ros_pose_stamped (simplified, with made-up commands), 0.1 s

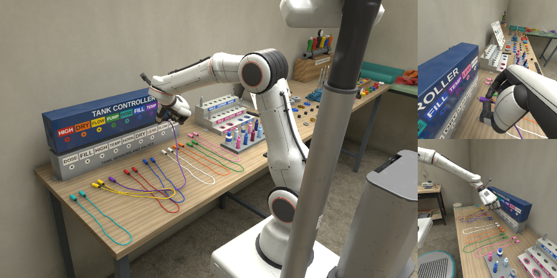R 756 -43 168, 50 6 -87, 12 -99 0, 0, tips 25 53 154, 26 80 156, 9 64 89, -15 61 79, -31 59 72. Base. Camera -294 652 746, 66 -60 -46, -65 -76 6
pose: {position: {x: 0.7565, y: -0.0428, z: 0.1679}, orientation: {x: -0.964, y: -0.057, z: -0.258, w: 0.017}}
gripper: {position: 0.0000}
thumb: {thumb_x: 0.0246, thumb_y: 0.0526, thumb_z: 0.1541}
index: {index_x: 0.0259, index_y: 0.0799, index_z: 0.1561}
middle: {middle_x: 0.0091, middle_y: 0.0643, middle_z: 0.0888}
ring: {ring_x: -0.0146, ring_y: 0.0609, ring_z: 0.0795}
little: {little_x: -0.0312, little_y: 0.0592, little_z: 0.0722}
base: {forward: 0.0000, left: 0.0000, turn_left: 0.000}

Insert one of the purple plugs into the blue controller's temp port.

pose: {position: {x: 0.7884, y: -0.0424, z: 0.1635}, orientation: {x: -0.963, y: -0.058, z: -0.265, w: 0.016}}
thumb: {thumb_x: 0.0259, thumb_y: 0.0648, thumb_z: 0.1485}
index: {index_x: 0.0279, index_y: 0.0687, index_z: 0.1500}
middle: {middle_x: 0.0091, middle_y: 0.0643, middle_z: 0.0887}
ring: {ring_x: -0.0149, ring_y: 0.0611, ring_z: 0.0793}
little: {little_x: -0.0303, little_y: 0.0588, little_z: 0.0726}
base: {forward: 0.0002, left: 0.0002, turn_left: 0.000}
